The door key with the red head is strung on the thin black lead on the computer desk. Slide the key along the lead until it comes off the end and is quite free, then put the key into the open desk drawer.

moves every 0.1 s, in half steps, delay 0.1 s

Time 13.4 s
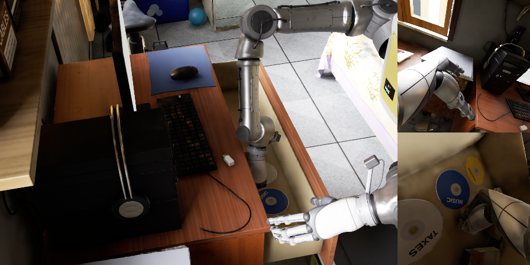C540 R524808538460589521521532407000t517540634i518556636m507548567r489546560e536676584 L540705424451559564581503559104t509510633i525388635m506387635r489387631e636749405

R502494502t500499500i500503500
R500492502t499495499i498513500m500499503r500499502
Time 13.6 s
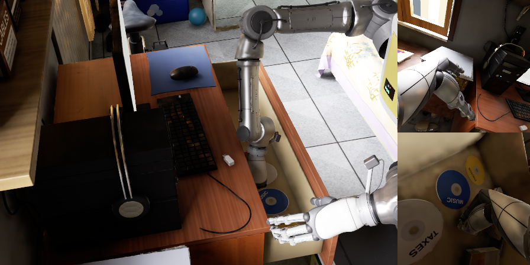C540 R524809538460589521521532407000t517539634i518554635m507548567r489546560e536676585 L540705424451559564581502559104t509510633i525388635m506387635r489387631e636749405

R500490502t498491499i497521499m500499506r500499506
R507480503498498500500t498488500i498518498m500500506r500498508
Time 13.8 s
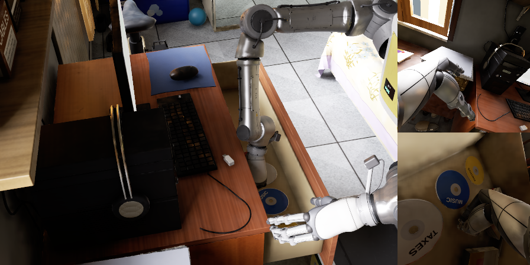C540 R524808538459589521521532407001t516536634i517561636m507548569r489546561e536675585 L540705424451559564581503559104t509510633i525388635m506387635r489387631e636749405

R513468505t498489500i499512499m500500504r500498507
R524448507497498503500t498490500i500507501m500500502r500499505
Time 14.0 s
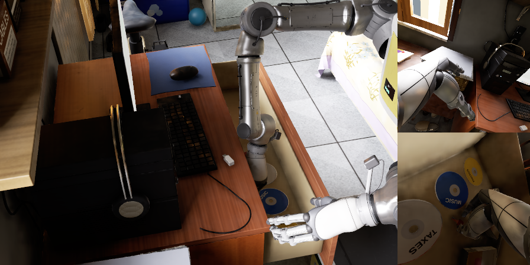C540 R525805539459589520522531407016t515528634i516574634m507548573r489544567e536674586 L540705424451559564581502559104t509510633i525388635m506387635r489387631e636749405

R533428509495496503500t498490500i500508501m500500502
R541412509493492504500t498489500i500509500m500500502
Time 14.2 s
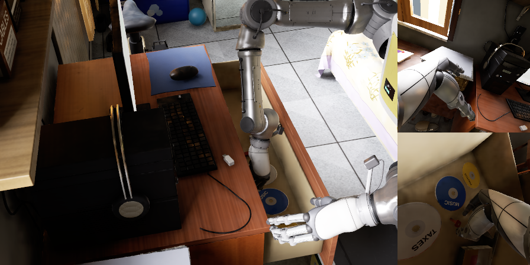C540 R527799539458589519522530407024t514522634i516578635m507547575r489544570e536670589 L540705424451559564581502559104t509510633i525388635m506387635r489387631e636749406

R543402509491492504500t498489500i500510500m500500505r500500501
R541396507489492505500t498489500i500510500
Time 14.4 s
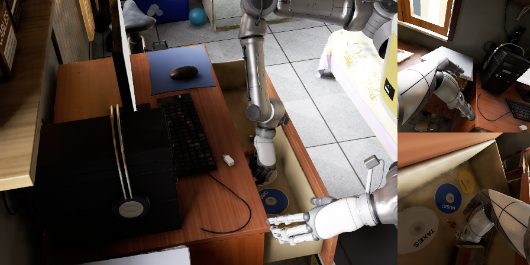C540 R531789540456589515525528407034t513516634i516584635m507547576r489544571e537664596 L540705425451559564581503559104t509510633i525388635m506387635r489387631e636749406

R534394507489490505500i500508500
R524392505489490505500t499497500
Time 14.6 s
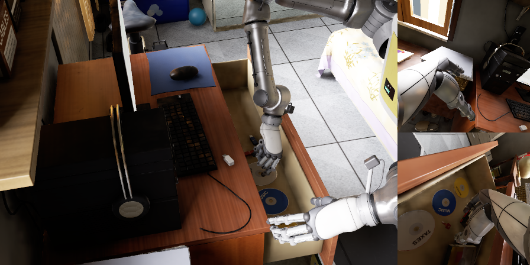C540 R535778540454588509527524407044t512509634i516591635m507547579r489544571e539657603 L540705424451559564581503559104t509510633i525388635m506387635r489387631e636749406

R515390505489490505500t500501500
R511398504491492504500
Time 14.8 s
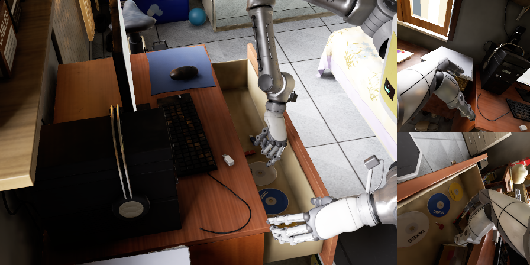C540 R537766540452587504530520407047t511507634i516593635m507547580r489544571e543648608 L540705424451559564581503559104t509510633i525388635m506387635r489387631e636749406

R507410505493494504500t500501500
R505430505494494501500
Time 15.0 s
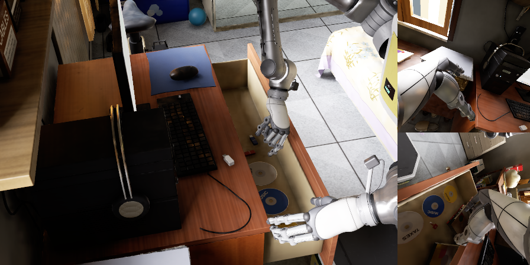C540 R538756540450587499532518407046t512508634i516594635m507547580r489544571e548638612 L540705425451559564581503559104t509510633i525388635m506387635r489387631e636749406

R505452503496496501500
R502474502
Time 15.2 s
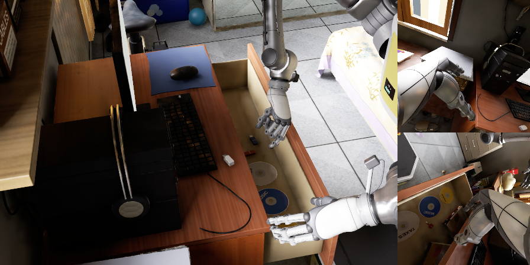C540 R539749540449586496534516408046t512508634i516594635m507547580r489544571e553631613 L540705424451559564581503559104t509510633i525388635m506387635r489387631e636749406

hold
hold
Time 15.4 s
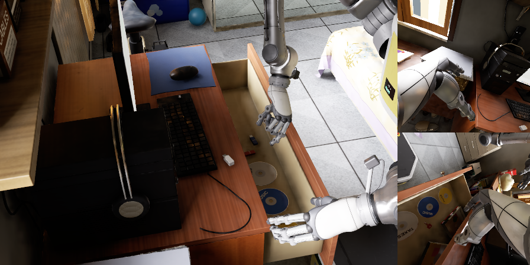C540 R539747540449586496534516407046t512508634i516594635m507547580r489544571e555628613 L540705424451559564581503559104t509510633i525388635m506387635r489387631e636749406

hold
hold
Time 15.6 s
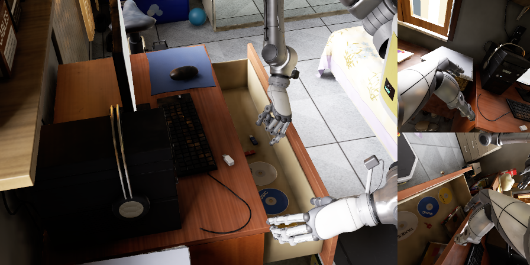C540 R539747540449586496534516407046t512508634i516594635m507547580r489544571e555627613 L540705424451559564581502559104t509510633i525388635m506387635r489387631e636749406

hold
hold
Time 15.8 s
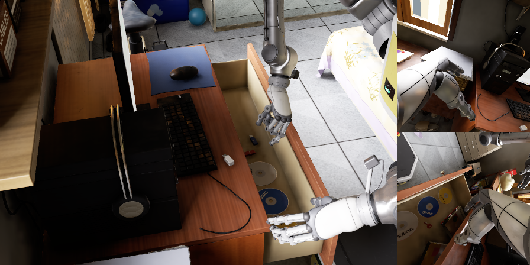C540 R539747540449586496534516407046t512508634i516594635m507547580r489544571e555627613 L540705424451559564581503559104t509510633i525388635m506387635r489387631e636749405

hold
hold
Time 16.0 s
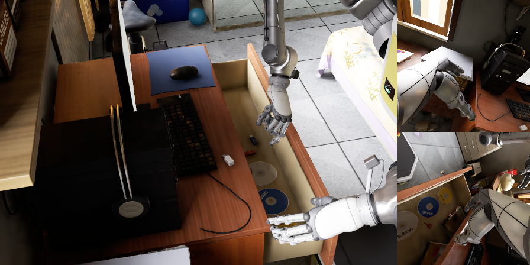C540 R539747540449586496534516407046t512508634i516594635m507547580r489544571e555627613 L540705424451559564581503559104t509510633i525388635m506387635r489387631e636749405

hold
hold
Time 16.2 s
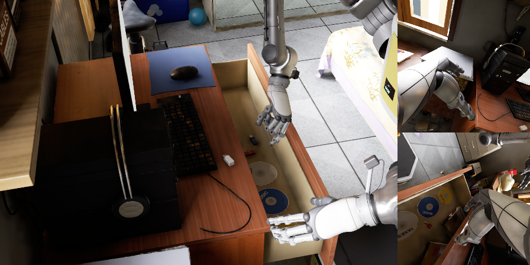C540 R539747540449586496534516407046t512508634i516594635m507547580r489544571e555627613 L540705424451559564581503559104t509510633i525388635m506387635r489387631e636749405

done
